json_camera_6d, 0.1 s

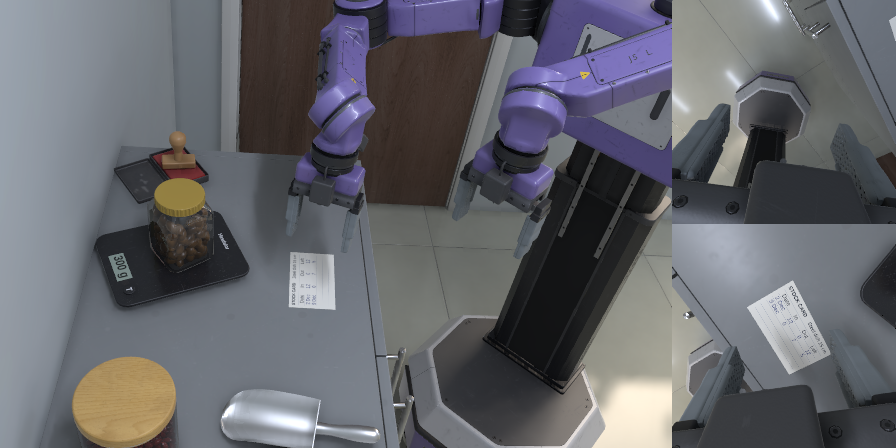R -26 15 1125, -16 83 53, -95 -28 15, 80. L 221 6 1023, -11 74 67, -74 -51 44, 94. Camera 884, 11 -74 -67
{"right": {"position": [-0.026, 0.015, 1.125], "rotation": [-0.274, 0.476, -0.836, -0.948, -0.282, 0.150], "gripper": 0.080}, "left": {"position": [0.221, 0.006, 1.023], "rotation": [-0.661, 0.445, -0.604, -0.742, -0.508, 0.437], "gripper": 0.094}}

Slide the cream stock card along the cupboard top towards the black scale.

{"right": {"position": [-0.026, 0.012, 1.123], "rotation": [-0.274, 0.478, -0.834, -0.948, -0.281, 0.151], "gripper": 0.080}, "left": {"position": [0.221, 0.006, 1.023], "rotation": [-0.661, 0.444, -0.605, -0.742, -0.508, 0.437], "gripper": 0.094}}
